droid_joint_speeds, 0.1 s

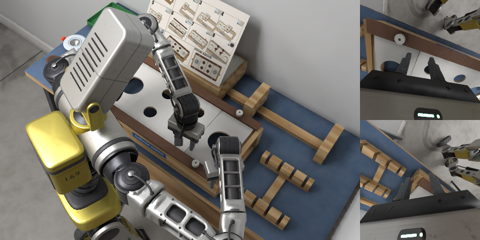R joints 91 75 -87 131 -87 93 166, 322 -275 1025, 0 0 -100, -94 33 0, 45. L joints 105 -2 -102 100 -77 75 -55, 315 -87 1011, 1 0 -100, -44 90 0, 45. Torso joints 462. Base. Camera -150 -693 2208, 34 47 -81, 84 -55 3

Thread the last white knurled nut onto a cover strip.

[0.26, -0.43, -0.35, 0.05, 0.03, -0.16, -0.20, 0.59, 0.21, 0.68, -0.26, 0.70, 0.02, -0.18, 0.63, 0.59, 0.001, 0.000, 0.000, 0.00]
